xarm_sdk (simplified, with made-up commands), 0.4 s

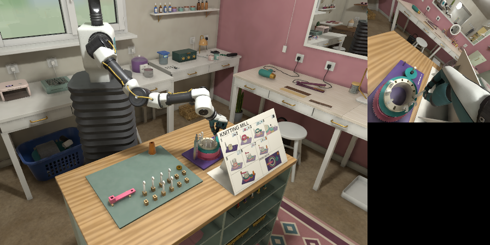R 572 -440 970, 6 2 -100, 87 48 6, 0, tips 15 37 124, 16 52 126, 7 45 63, -10 43 56, -22 42 51. Base. Camera 224 -1509 1672, 14 85 -51, 99 -15 2
arm.set_servo_cartesian([572.4, -440.3, 970.3, 176.4, 0.5, 119.0])
arm.set_gripper_position(0)
arm.move_thumb(14.9, 37.1, 124.2)
arm.move_index(16.4, 52.4, 125.8)
arm.move_middle(6.5, 45.0, 62.5)
arm.move_ring(-9.9, 43.1, 55.7)
arm.move_little(-21.9, 42.1, 50.8)
base.move(0.0, 0.0, 0.0)

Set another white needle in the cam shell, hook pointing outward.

arm.set_servo_cartesian([572.6, -440.5, 964.6, 176.3, 0.5, 119.0])
arm.move_thumb(15.6, 45.5, 121.6)
arm.move_index(17.6, 44.1, 122.9)
arm.move_middle(6.5, 45.0, 62.4)
arm.move_ring(-10.2, 42.5, 56.0)
arm.move_little(-21.4, 41.7, 51.1)
